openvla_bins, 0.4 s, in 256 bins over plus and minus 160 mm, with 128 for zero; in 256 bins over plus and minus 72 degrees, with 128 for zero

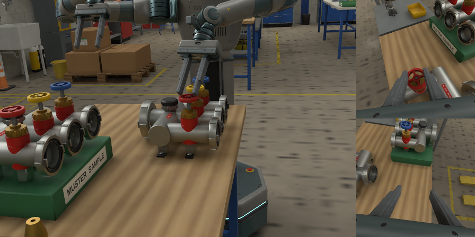R -342 -279 1467, -9 95 -30, -97 -2 24, 74. L 29 -83 1161, -27 91 -32, -88 -10 46, 40. Base. Camera 513, -6 -94 -33

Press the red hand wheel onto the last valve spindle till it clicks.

128 127 129 128 128 128 147 128 137 130 128 128 128 79 128 128 128
